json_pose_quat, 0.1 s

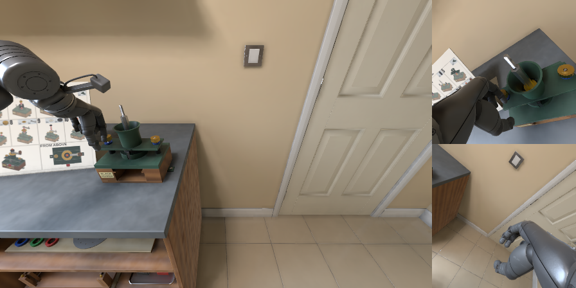R 401 -323 304, 0 0 -100, 100 1 0, 36, tips 15 21 124, 23 72 125, 6 72 126, -10 40 66, -21 39 60. L 606 328 137, 0 0 -100, -97 -25 0, 19, tips 15 -20 124, 17 -65 124, 6 -44 74, -10 -40 66, -21 -39 60. Base. Head 0 17. Camera 216 -2 365, 85 0 -52, 0 -100 0
{"right": {"position": [0.401, -0.323, 0.304], "rotation": [0.000, -0.705, -0.709, 0.001], "gripper": 0.036, "thumb": [0.015, 0.021, 0.124], "index": [0.023, 0.072, 0.125], "middle": [0.006, 0.072, 0.126], "ring": [-0.010, 0.040, 0.066], "little": [-0.021, 0.039, 0.060]}, "left": {"position": [0.606, 0.328, 0.137], "rotation": [0.001, -0.789, 0.614, 0.000], "gripper": 0.019, "thumb": [0.015, -0.020, 0.124], "index": [0.017, -0.065, 0.124], "middle": [0.006, -0.044, 0.074], "ring": [-0.010, -0.040, 0.066], "little": [-0.021, -0.039, 0.060]}, "base": [0.000, 0.000, 0.000], "head": [-0.001, 0.297]}

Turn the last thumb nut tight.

{"right": {"position": [0.402, -0.321, 0.304], "rotation": [0.000, -0.705, -0.709, 0.002], "gripper": 0.035, "thumb": [0.015, 0.022, 0.124], "ring": [-0.010, 0.041, 0.065]}, "left": {"position": [0.617, 0.351, 0.134], "rotation": [0.000, -0.791, 0.612, 0.002], "gripper": 0.024, "index": [0.015, -0.075, 0.125]}, "head": [0.000, 0.299]}
